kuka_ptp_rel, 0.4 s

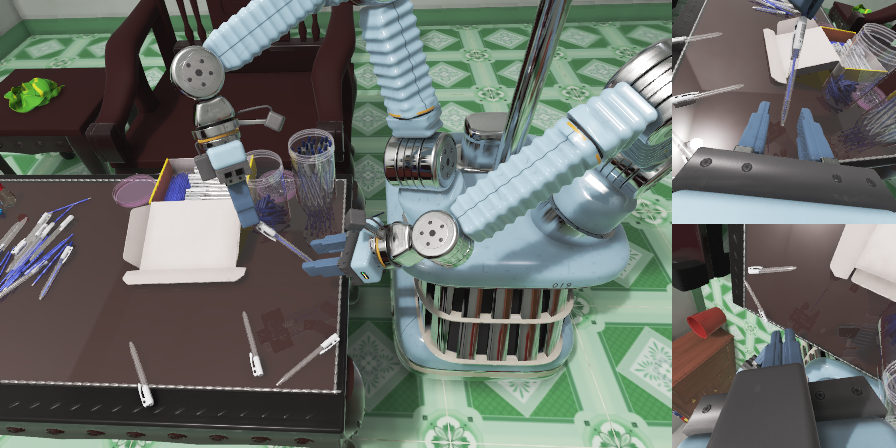R joints 27 -17 -28 108 10 69 2, 272 -499 176, 41 24 -88, -79 -39 -48, 4. L joints -51 52 7 95 79 28 66, 290 -395 96, -22 -85 -47, -98 21 6, 36. Torso joints 170. Camera 744 -315 672, -68 -6 -73, -5 100 -4

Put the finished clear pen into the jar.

R: PTP_REL {A1 2.59, A2 -10.51, A3 7.38, A4 -0.77, A5 -10.13, A6 4.45, A7 2.99}
R: GRIP(0.4)
L: PTP_REL {A1 2.31, A2 -8.66, A3 -0.04, A4 8.44, A5 -0.97, A6 1.52, A7 0.12}
